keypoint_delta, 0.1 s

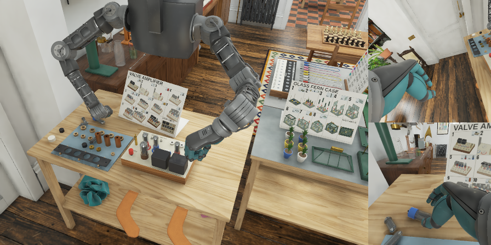R -480 1058 1332, -48 83 29, 53 1 85, 44, tips 15 17 125, 24 77 126, 6 76 126, -10 40 66. L 55 647 611, -5 100 0, 98 5 18, 4, tips 15 -33 124, 16 -61 125, 7 -43 74, -10 -40 66. Base. Camera 1936, 2 63 77, 100 -3 0

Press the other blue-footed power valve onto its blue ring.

R499504499499501498505501505t500500500i500500500m500500500r500500499 L500500500505500501496499499t500500500i499501500m500500500r500500500 B500500500
